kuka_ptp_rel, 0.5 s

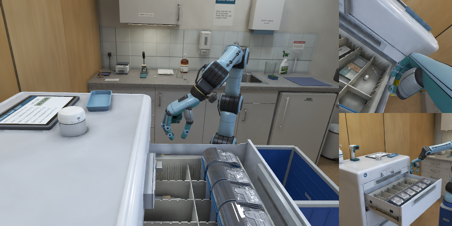R joints -63 -14 5 105 -35 70 71, 544 357 1093, 0 -1 -100, 100 0 0, 25, tips 18 34 148, 28 77 149, 7 77 149, -12 48 79, -25 47 71. Camera 617 1155 1515, -5 -92 -39, -100 4 3

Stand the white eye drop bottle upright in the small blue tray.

PTP_REL {A1 -1.33, A2 6.30, A3 4.83, A4 -0.27, A5 -3.43, A6 -7.86, A7 8.50}
GRIP(25.3)
